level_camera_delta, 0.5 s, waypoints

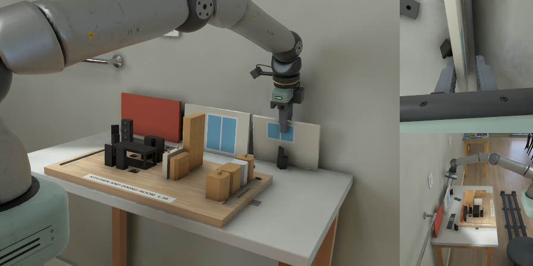R 248 240 1043, 14 96 23, 48 -27 83, 27. Base. Camera 360, 1 25 97, 100 -5 0

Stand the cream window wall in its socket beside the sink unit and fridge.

R496503491501500500483 B500500500
